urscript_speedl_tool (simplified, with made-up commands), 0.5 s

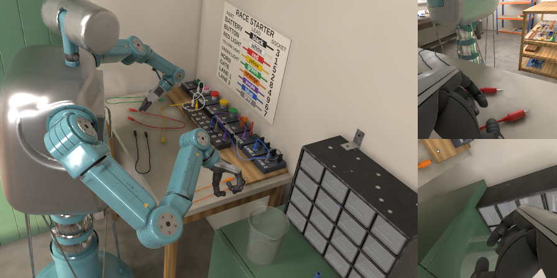R 144 859 919, 16 91 -39, 93 0 38, 12, tips 18 28 107, 17 66 108, 6 44 75. L -221 967 1580, -58 81 11, 18 0 98, 12, tips 18 -28 106, 17 -66 107, 6 -43 74. Base. Camera 994, 5 58 82, 100 -9 0

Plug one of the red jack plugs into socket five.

right: speedl(in_tool([0.000, 0.000, 0.000, 0.00, 0.00, 0.00]), a=5)
right: rq_move(224)
right: set_thumb([0.000, 0.000, 0.000])
right: set_index([0.000, 0.000, 0.000])
right: set_middle([0.000, 0.000, 0.000])
left: speedl(in_tool([0.023, -0.003, 0.033, -0.02, 0.02, 0.02]), a=5)
left: rq_move(222)
left: set_thumb([0.000, 0.000, 0.000])
left: set_index([0.000, 0.000, 0.000])
left: set_middle([0.000, 0.000, 0.000])
set_base([0.000, 0.000, 0.000])
